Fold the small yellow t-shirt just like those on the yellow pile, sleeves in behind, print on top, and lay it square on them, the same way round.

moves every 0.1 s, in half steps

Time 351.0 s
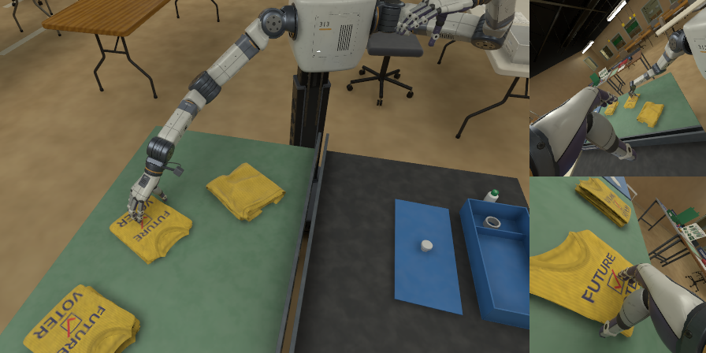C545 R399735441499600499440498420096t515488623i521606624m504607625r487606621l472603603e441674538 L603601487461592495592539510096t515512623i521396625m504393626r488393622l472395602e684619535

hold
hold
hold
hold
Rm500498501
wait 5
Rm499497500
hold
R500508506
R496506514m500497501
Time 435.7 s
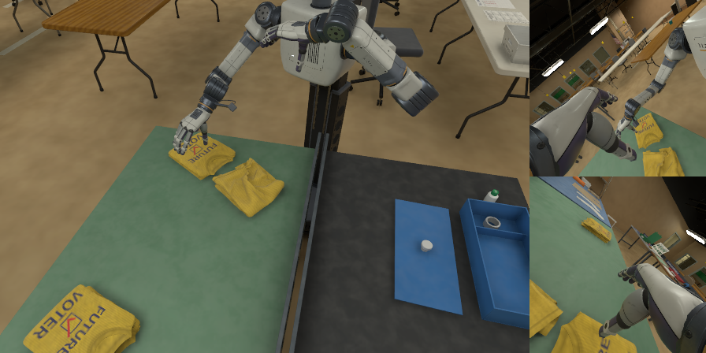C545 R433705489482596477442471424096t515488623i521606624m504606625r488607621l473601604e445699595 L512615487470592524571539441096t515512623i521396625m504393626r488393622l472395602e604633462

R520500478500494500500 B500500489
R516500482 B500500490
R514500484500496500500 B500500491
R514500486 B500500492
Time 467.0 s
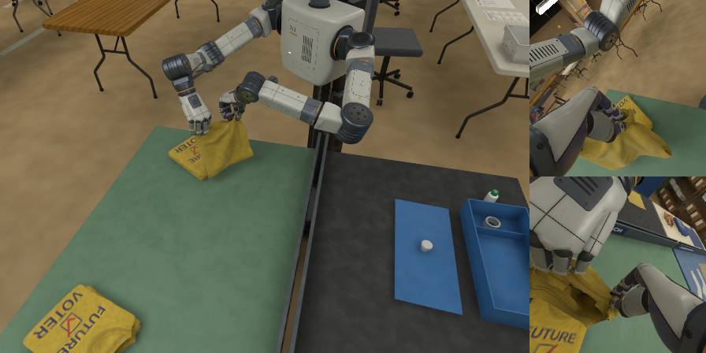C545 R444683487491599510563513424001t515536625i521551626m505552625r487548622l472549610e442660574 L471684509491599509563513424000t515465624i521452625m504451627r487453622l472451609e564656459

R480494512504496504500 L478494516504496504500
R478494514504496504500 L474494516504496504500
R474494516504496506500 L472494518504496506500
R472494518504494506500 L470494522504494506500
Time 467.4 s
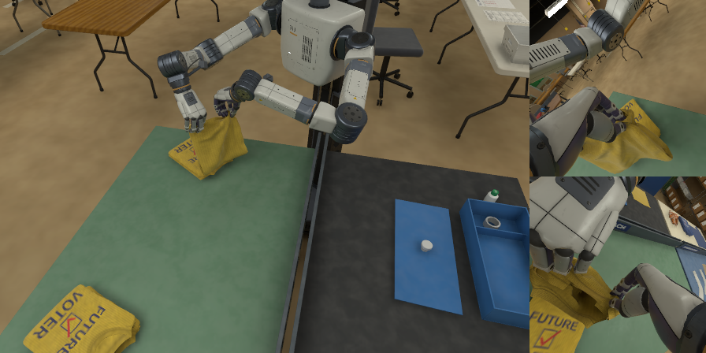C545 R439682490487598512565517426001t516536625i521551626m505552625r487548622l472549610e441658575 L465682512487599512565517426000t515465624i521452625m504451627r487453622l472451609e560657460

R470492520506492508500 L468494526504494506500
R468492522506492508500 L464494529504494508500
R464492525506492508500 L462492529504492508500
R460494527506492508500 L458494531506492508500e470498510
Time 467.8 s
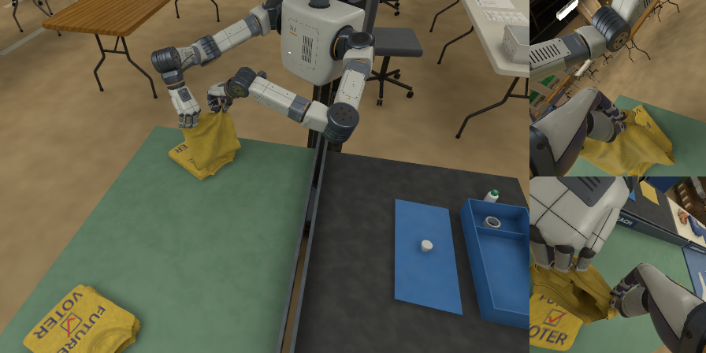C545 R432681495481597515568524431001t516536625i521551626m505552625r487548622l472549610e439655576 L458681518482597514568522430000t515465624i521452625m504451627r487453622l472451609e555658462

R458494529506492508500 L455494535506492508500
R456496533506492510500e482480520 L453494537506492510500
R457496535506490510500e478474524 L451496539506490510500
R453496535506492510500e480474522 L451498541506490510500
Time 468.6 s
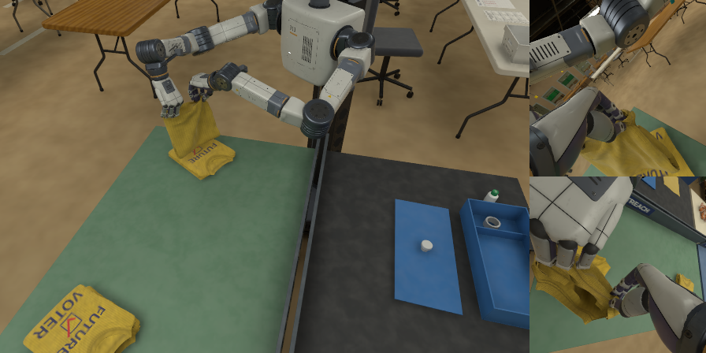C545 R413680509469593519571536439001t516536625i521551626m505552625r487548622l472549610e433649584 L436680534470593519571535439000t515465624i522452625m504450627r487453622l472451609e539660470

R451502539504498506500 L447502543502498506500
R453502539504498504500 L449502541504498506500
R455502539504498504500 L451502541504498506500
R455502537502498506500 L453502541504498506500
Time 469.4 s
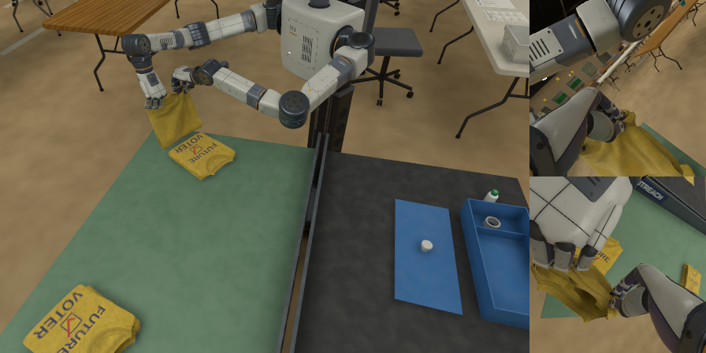C545 R394681524463590522570543442001t516536625i521551626m505552625r487548622l472549610e429647593 L417681550463590522569543442000t515464624i522451625m504450627r487453622l472451609e522661484

R468504526504500504500 L466502530502498504500
R472504524 L470504526502498504500
R474502522502498504500 L472504522
R476502520 L476504520502498502500e482494520
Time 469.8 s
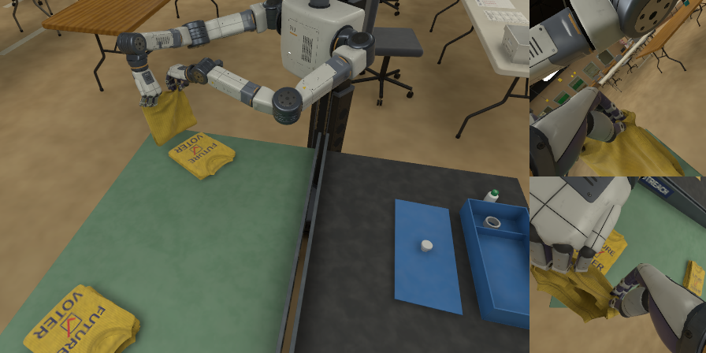C545 R388681529461589523569545444001t516536625i521551626m505552625r487548622l472549610e428647595 L410682555461589523569545443000t515464624i522451625m504450627r487453622l472451609e517662491

R480502518 L478502520e484486516
R482502516502500502500 L480502516502500502500e484484514
R484502514 L482502516500500504500e486488514
R484504514 L484502514e488488512
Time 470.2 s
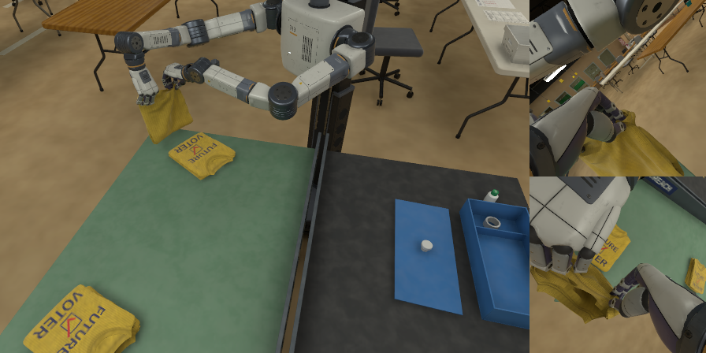C545 R385682532460588524569547444001t516536625i521551626m505552625r487548622l472549610e427647596 L406682559460588524569546444000t515464624i522451625m504450627r487453622l472451609e513659494

R486502512 L486500512502500502500e488486510
R492502508500500502500 L490500506
hold
R500500500
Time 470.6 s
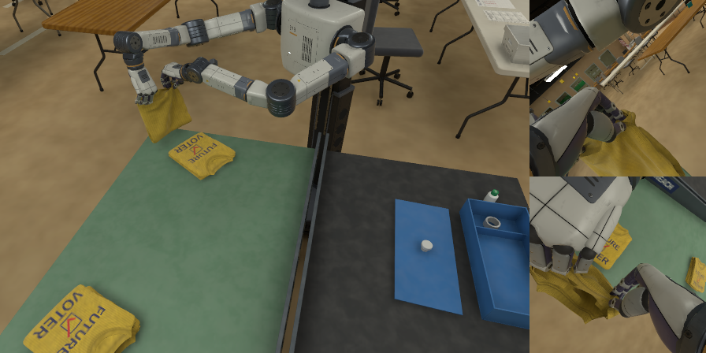C545 R383682533459588524568547444001t516536625i521551626m505552625r487548622l472549610e427647597 L405682560459588524568547444000t515464624i522451625m504450627r487453622l472451609e512658495

hold
hold
hold
hold
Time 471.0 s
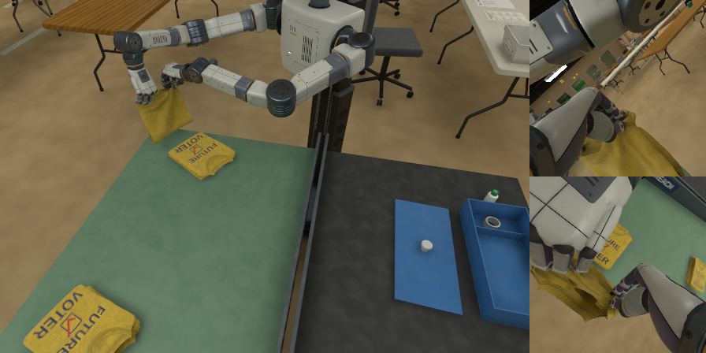C545 R383682533459588524568547444001t516536625i521551626m505552625r487548622l472549610e427647597 L405682560459588524568547444000t515464624i522451625m504450627r487453622l472451609e512658495

hold
hold
hold
hold
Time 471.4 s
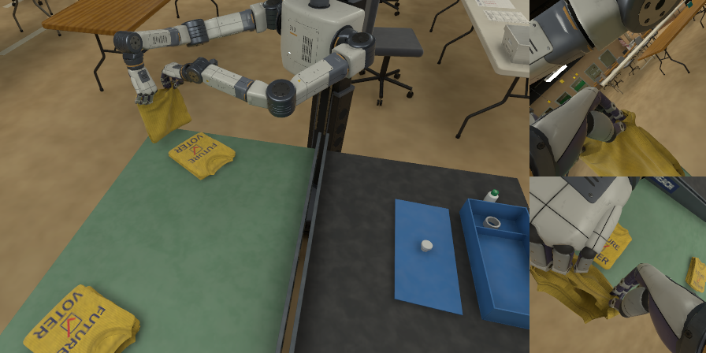C545 R383682533459588524568547444001t516536625i521551626m505552625r487548622l472549610e427647597 L405682560459588524568547444000t515464624i522451625m504450627r487453622l472451609e512658495

hold
hold
hold
hold
hold
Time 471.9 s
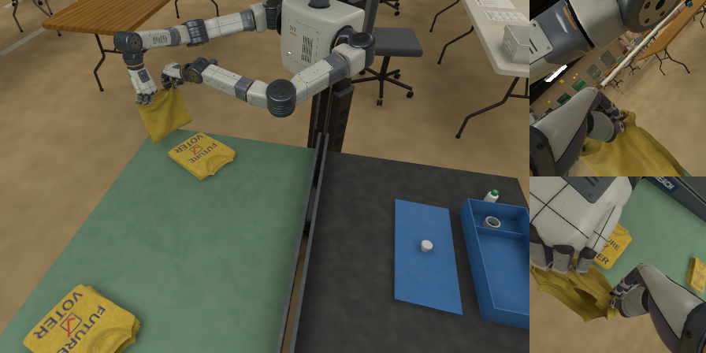C545 R383682533459588524568547444001t516536625i521551626m505552625r487548622l472549610e427647597 L405682560459588524568547444000t515464624i522451625m504450627r487453622l472451609e512658495

hold
hold
R500506500 L500506502
R500510500 L500512500e500494498
R502516500 L502516500e500496498
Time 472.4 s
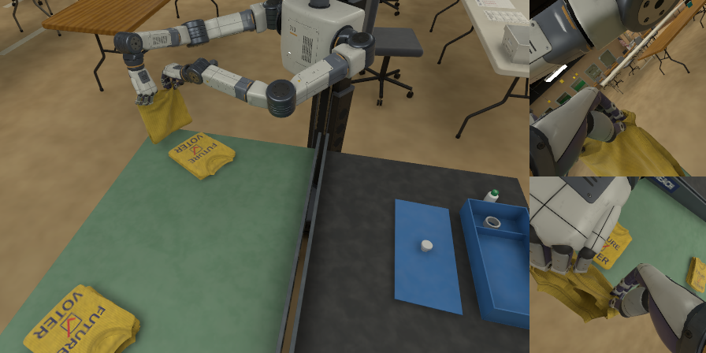C545 R383683533459588524568547444001t516536625i521551626m505552625r487548622l472549610e427647598 L405683560459588524568547444000t515464624i522451625m504450627r487453622l472451609e512658495

R502516500 L502514498
R504520500 L504520500
R504520498 L504522500
R506522498 L506522498
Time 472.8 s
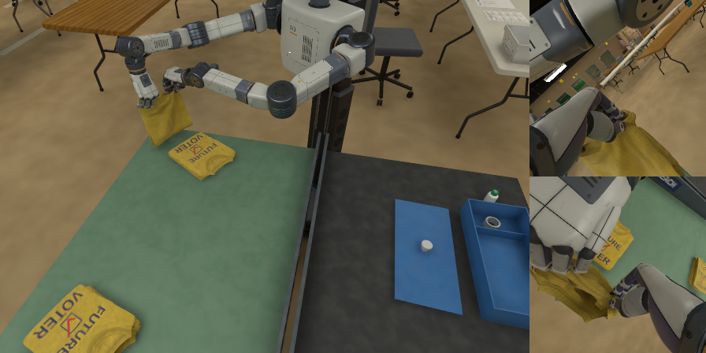C545 R384687533459588524568547444001t516536625i521551626m505552625r487548622l472549610e427649598 L405687560459588524568547444000t515464624i522451625m504450627r487453622l472451609e513659495

R508524498 L508522498
R510524498 L510522498
R514522496 L514522498
R518520492 L520520490
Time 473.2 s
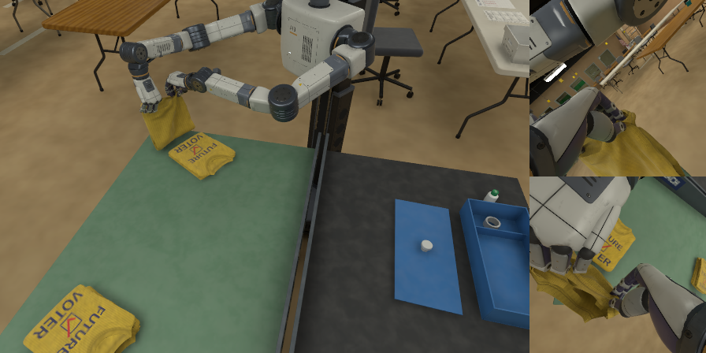C545 R386692533459588524568547444001t516536625i521551626m505552625r487548622l472549610e427652599 L407692560459588524568547444000t515464624i522451625m504450627r487453622l472451609e514662494

R524516484 L524518484
R530514476 L530514476
R534512471 L534512473
R534510473 L534510471
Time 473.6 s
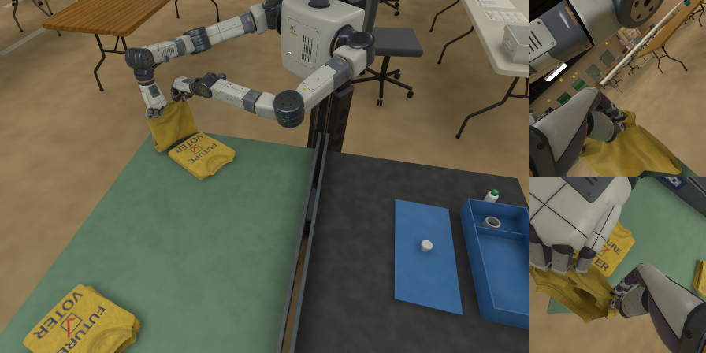C545 R391695529459588524568547444001t516536625i521551626m505552625r487548622l472549610e428655598 L413695555459588524568547444000t515464624i522451625m504450627r487453622l472451609e519664488

R534508473e504504488 L532510474
R532508476e504500488 L532508476e528498468
R530506476 L530508476
R528508476 L528506476
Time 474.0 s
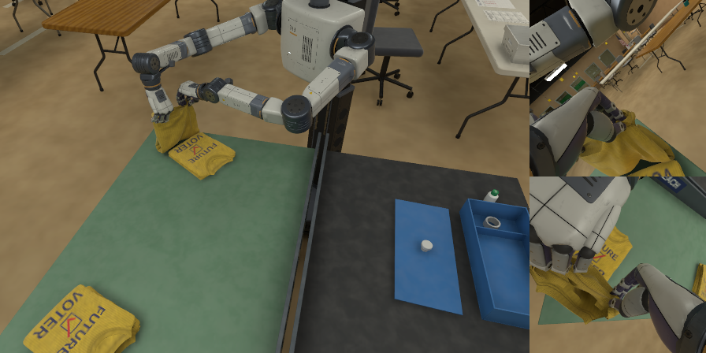C545 R397696524459588524568547444001t516536625i521551626m505552625r487548622l472549610e429656596 L419697551459588524568547444000t515464624i522451625m504450627r487453622l472451609e525665482

R526510478 L526508480
R522510482 L522508482
R520508484 L520510484
R518508486 L518510488
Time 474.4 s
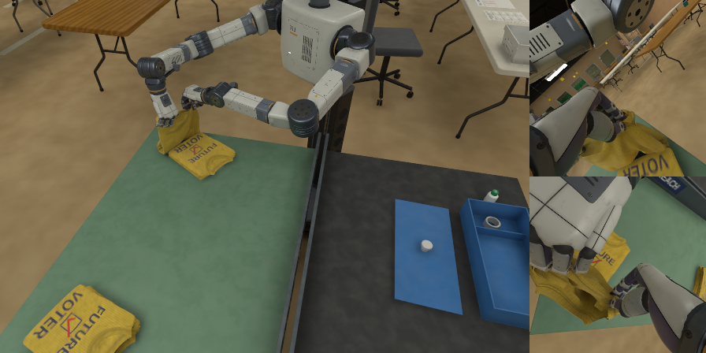C545 R402699519459588524568547444001t516536625i521551626m505552625r487548622l472549610e430657593 L424699546459588524568547444000t515464624i522451625m504450627r487453622l472451609e530666479

R516508488 L516510488
R512508492 L512508490
R510508492 L510506492
R508506494 L510506492
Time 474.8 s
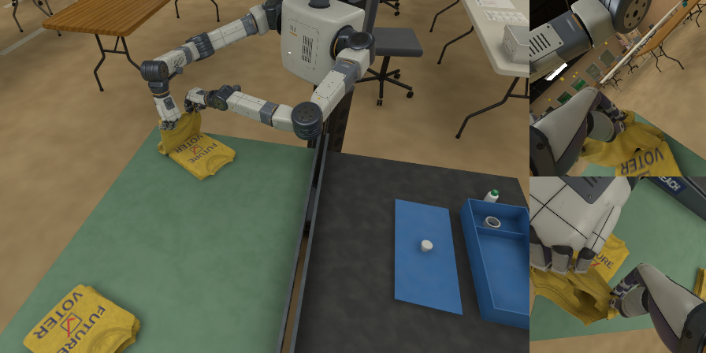C545 R405700517459588524568547444001t516536625i521551626m505552625r487548622l472549610e431658592 L427700544459588524568547444000t515464624i522451625m504450627r487453622l472451609e533667477

R508506494 L508506494
hold
L502500500
hold
hold
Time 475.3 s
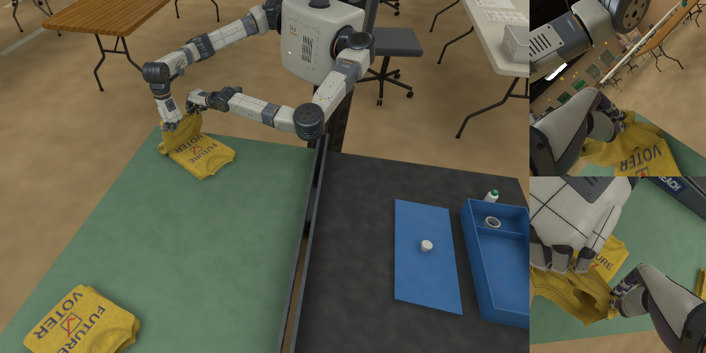C545 R406701516459588524568547444001t516536625i521551626m505552625r487548622l472549610e431659591 L428701543459588524568547444000t515464624i522451625m504450627r487453622l472451609e534667476

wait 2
R504500496 L504502496
R508502494 L506502494
R510504492 L510504492
R510506492 L512504492
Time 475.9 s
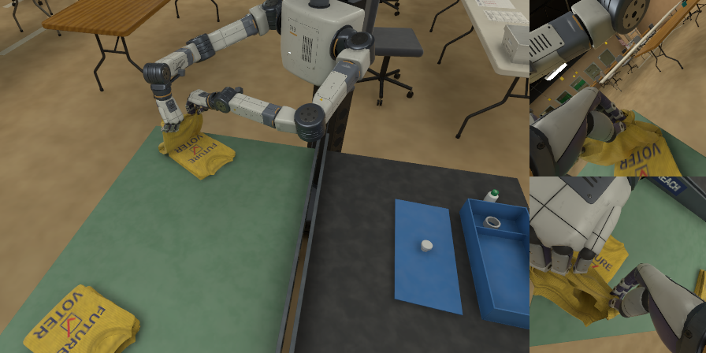C545 R407701515459588524568547444001t516536625i521551626m505552625r487548622l472549610e432659590 L429701542459588524568547444000t515464624i522451625m504450627r487453622l472451609e535668475

R512506490 L512506490
R514506490 L514506490
R516508488 L516508488
R518510484 L518510484
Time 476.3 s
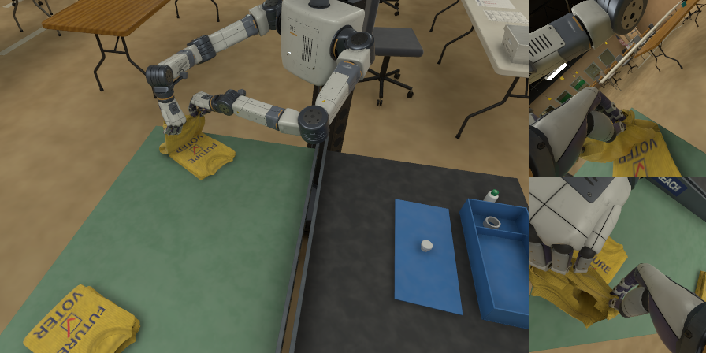C545 R410703513459588524568547444001t516536625i521551626m505552625r487548622l472549610e433660589 L432703540459588524568547444000t515464624i522451625m504450627r487453622l472451609e538668474

R522512482 L520512482
R524514482 L522514480
R526516482 L526516482
R526518480 L526518480e526500486
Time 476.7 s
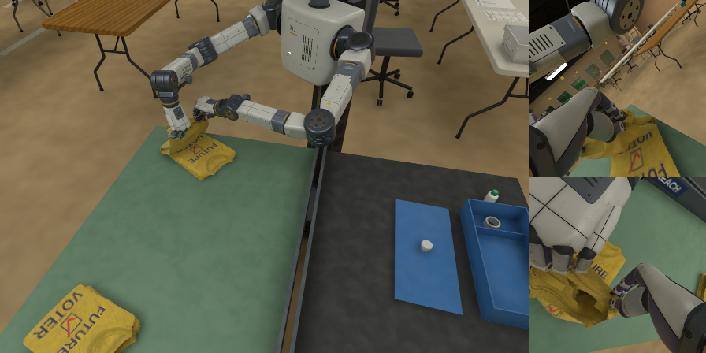C545 R415705510459588524568547444001t516536625i521551626m505552625r487548622l472549610e435662586 L436706536459588524568547444000t515464624i522451625m504450627r487453622l472451609e543670471

R526520478 L526520478
R526522478 L526522478
R526524478 L526524480
R526526480 L526524480
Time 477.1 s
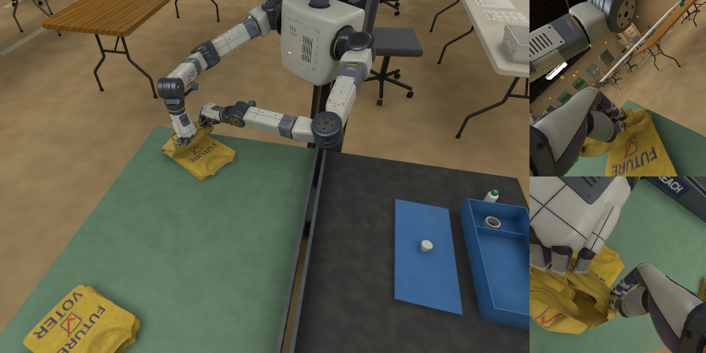C545 R419709506459588524568547444001t516536625i521551626m505552625r487548622l472549610e437664583 L441710533459588524568547444000t515464624i522451625m504450627r487453622l472451609e549671469

R526526482 L526524482
R524526482 L524526482
R520524484 L522526482
R520522484 L520524482
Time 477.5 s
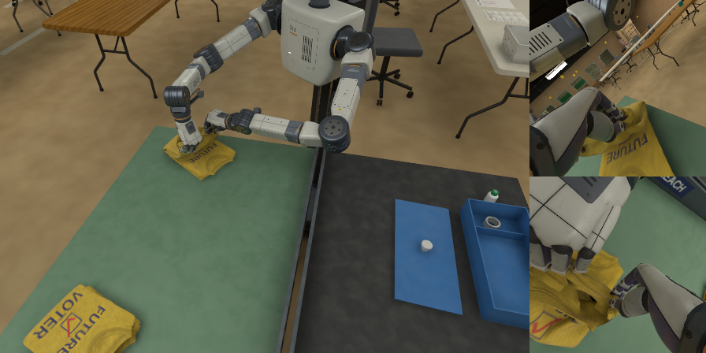C545 R425715501459588524568547444001t516536625i521551626m505552625r487548622l472549610e440666580 L447715528459588524568547444000t515464624i522451625m504450627r487453622l472451609e555674468

R518520486 L516520486
R516518488 L516518488
R512516490 L514516490
R510516490 L512516492
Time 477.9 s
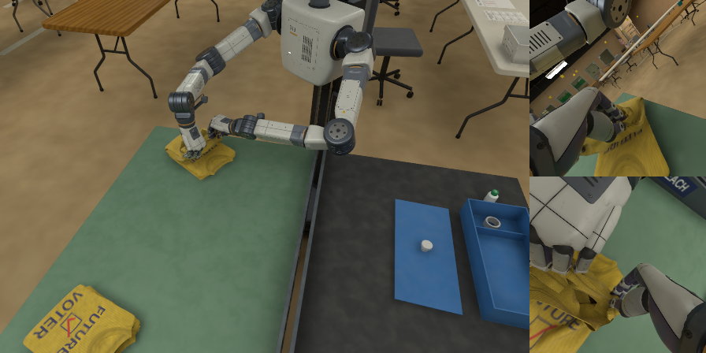C545 R428719499459588524568547444001t516536625i521551626m505552625r487548622l472549610e443668577 L450719526459588524568547444000t515464624i522451625m504450627r487453622l472451609e559676468

R510514492 L508514492
R510510494 L508512492
R506508494 L508510494
R506508494 L506508496
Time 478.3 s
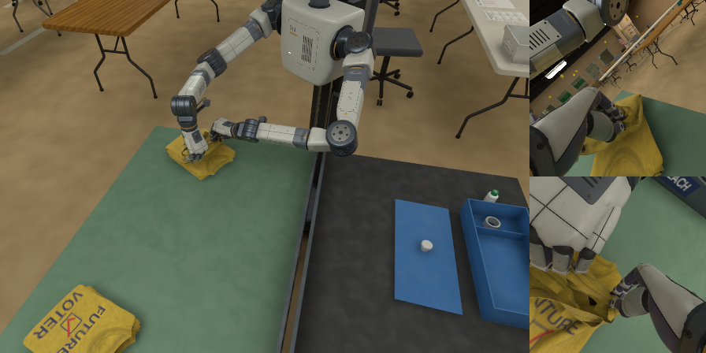C545 R430721497459588524568547444001t516536625i521551626m505552625r487548622l472549610e444668576 L452722524459588524568547444000t515464624i522451625m504450627r487453622l472451609e561678468

hold
hold
L500500500
hold
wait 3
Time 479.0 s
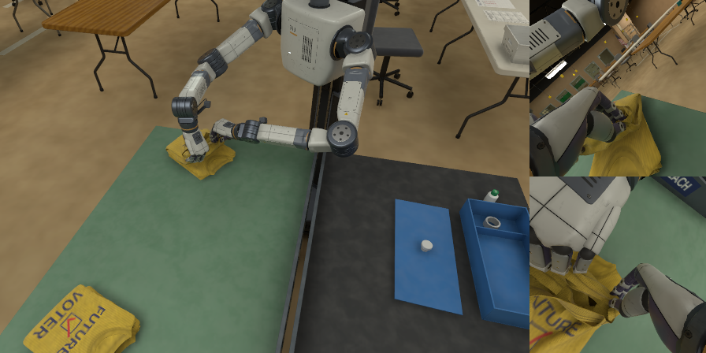C545 R430722497459588524568547444001t516536625i521551626m505552625r487548622l472549610e445669576 L452722524459588524568547444000t514464624i522451625m504450627r487453622l472451609e562678468

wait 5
R500502500500500498500 L500502498498500498500
R500504500498500496500
R502506498498500496500 L502504498498500496500
R502506496496500494500 L502506498496500494500e492482492
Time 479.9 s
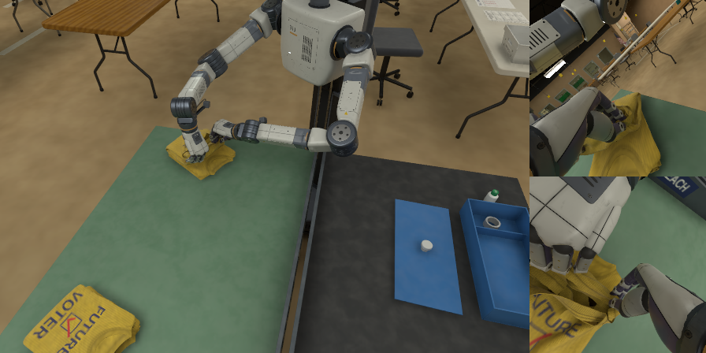C545 R430723497461589523569545444001t516536625i521551626m505552625r487548622l472549610e445669576 L452723524461589523569545444000t514464624i522451625m504450627r487453622l472451609e561678468

R504508496496500492500 L502508496494500492500
R502512496494500490500 L502510496494500490500
R502514496494500490500 L504512496494500488500
R502514496494500490500 L504514494494500488500
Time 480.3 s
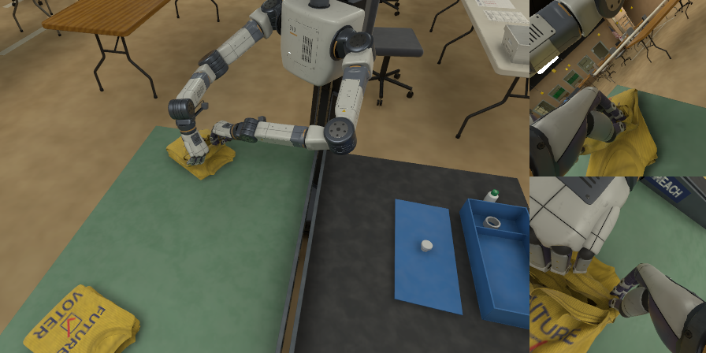C545 R431725496466592520571539442001t516536625i521551626m505552625r487548622l472549610e445671576 L453725523466592520571540442000t514464624i522451625m504450627r487453622l472451609e559674467

R504512494494502490500 L504514494494500488500
R504512494494502490500 L504512494494500490500
R504510496494500490500 L502510494494500492500
R502508498496500492500 L502508496496500492500
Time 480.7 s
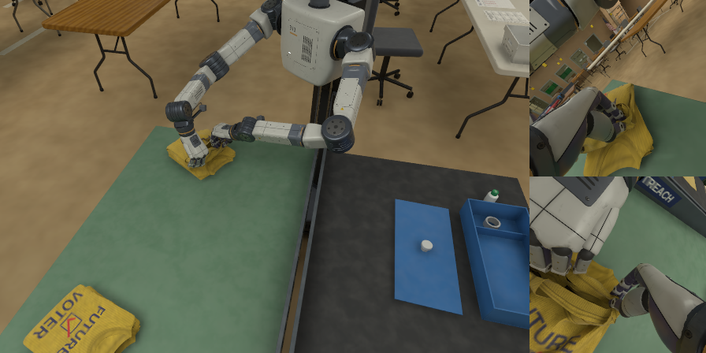C545 R432727495473595517573532440001t516536625i521551626m505552625r487548622l472549610e446672576 L454727521473595516574532440000t514464624i522451625m504450627r487453622l472451609e557672466

R502506498496500494500 L502508498496502494500
R502504498t505543476 L502504500498502496500
L500502500
hold
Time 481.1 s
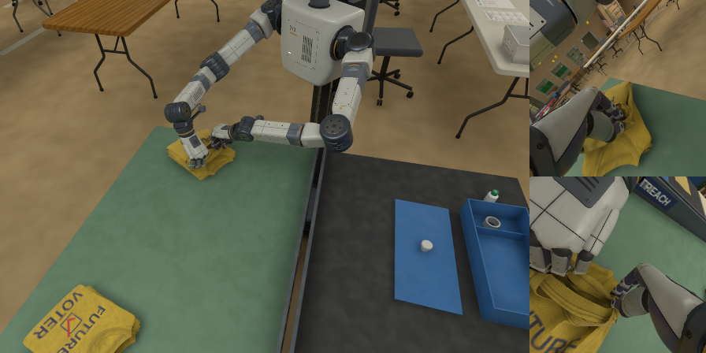C545 R432729494476596515575528439001t516536625i521551626m505552625r487548622l472549610e446673577 L454729521476596515574528439000t514464624i522451625m504450627r487453622l472451609e555671467

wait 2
Rt505541478i497477489m500489494l500501500 Lt506461479i497522488m502513492r500499500l500499501
Rt502526489i499490495m499498497r500507501l498507501 Lt503476489i498509495m501503495r499492501l498493501
Rt500502497i500508500m499510499r500515501l499514501 Lt501498498i500491500m501487500r500487501l499486501
Rt499491500i499510499m499513500r500517500l500516500 Lt501509500i500483501m501486500r500484500l500484500
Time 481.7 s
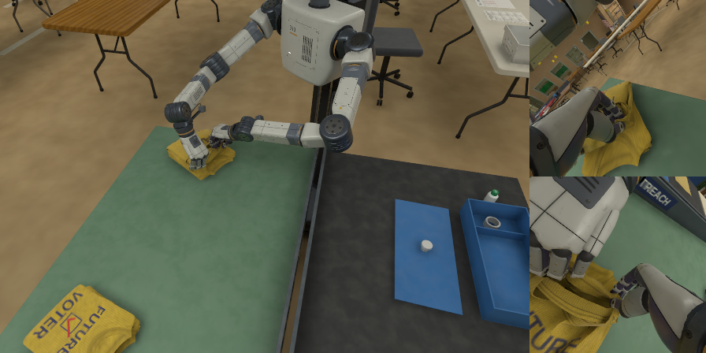C545 R432729494476596515575528439002t516537624i522554626m504556625r487554622l471555610e446673577 L454729521476596515574528439001t514463623i520448625m503446626r487446622l471445610e555671467

Rt499487500i499516499m500514500r501511500l501512499 Lt501513501i501481500m501485499r501490499
Rt499487501i499513499r500507499l501506499 Lt500513502i500484499r500491499l501493499
Rt500495500i500507500m500503500l501505499 L500500500t500505501i500490499m500495500l501495500
Ri500501500 Li500499500m500499500l501497500
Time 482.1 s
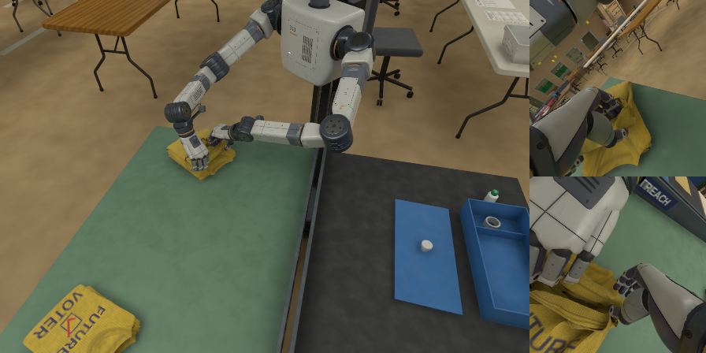C545 R432729494476596515575528439029t515525624i521569625m504568625r487567621l472568609e446673577 L454729521476596515574528439030t515475625i521428625m504432625r487433621l472431609e555671467

Rt500501500i500498500r500501500 Lt500498500i500503501
Rt500501500 Li500505501m500501500
Lt500499500i500503500
hold
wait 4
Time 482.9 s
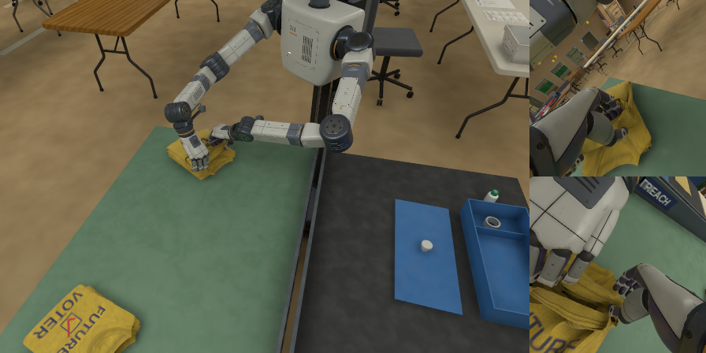C545 R432729494476596515575528439026t515526624i521568625m504568625r487568621l472570609e446673577 L454729521476596515574528439026t515474625i521433625m504433625r487432621l472430609e555671467

R502500498500500498500 L502500498498500498500
R504500496498500496500 L504502496498500496500
R504500494498500496500 L506502496498500496500
R506502494498500496500 L506500494498500496500
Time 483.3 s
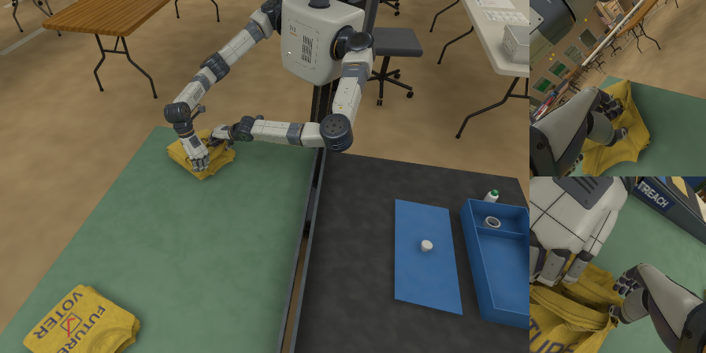C545 R433729493478597514575526439026t515526624i521568625m504568625r487568621l472570609e446673576 L455729520479597514575525439026t515474625i521433625m504433625r487432621l472430609e555671466

R508500494498500494500 L508500494498500494500
R510502494496500492500 L510500492498500494500
R512502492496500492500 L512500490496500492500
R512502488496502492500 L512500488496500492500
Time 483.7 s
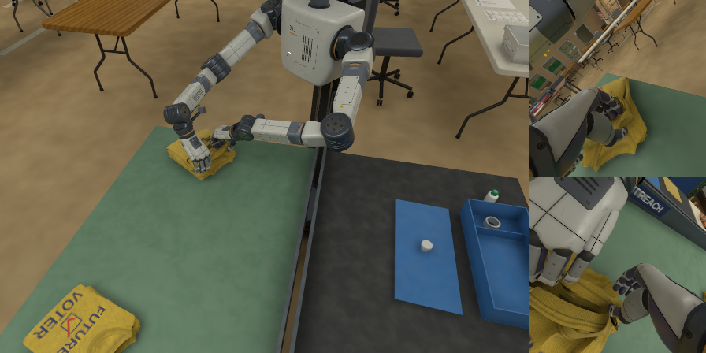C545 R436729492483598511576520439026t515526624i521568625m504568625r487568621l472570609e447674575 L457729518483598511576520438026t515474625i521433625m504433625r487432621l472430609e556669465

R516500486496502490500 L514502486496500490500
R518502484496500490500 L518502484496500490500
R524502482496500492500 L522502482494502490500
R526502480496500494500 L526502480494502492500e514482490
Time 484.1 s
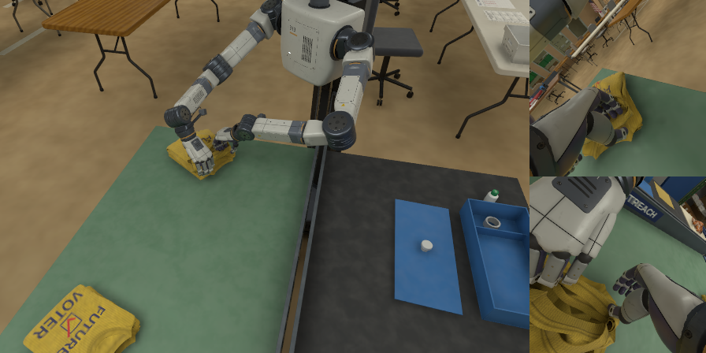C545 R440729488489599509577514438026t515526624i521568625m504568625r487568621l472570609e449674573 L461729515490599508577513437026t515474625i521433625m504433625r487432621l472430609e557667464

R530502476494500494500 L530502478496500494500e520482488
R532502474494500494500 L532502476496500496500
R532504474496500494500e514496484 L532504474496500494500
R534502473496500494500e510490482 L532502472496500494500
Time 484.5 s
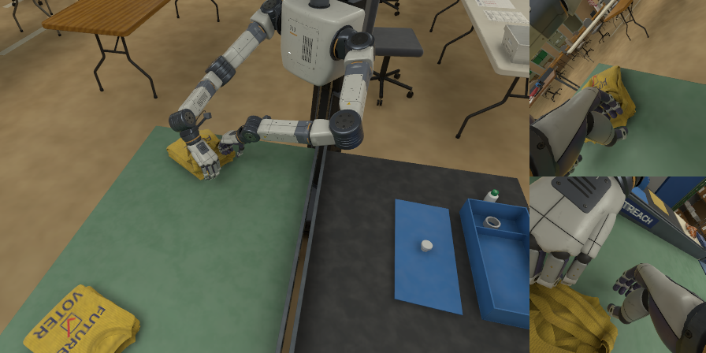C545 R447730483494600505577508437026t515526624i521568625m504568625r487568621l472570609e453674570 L468730510493600505577508437026t515474625i521433625m504433625r487432621l472430609e561664462

R532496472e510484484 L534496471
R534490473498500498500e508484484 L534490473498500496500
R528482478498500498500e504484486 L528484478
R520480484498500498500e500486492 L520480484498500498500
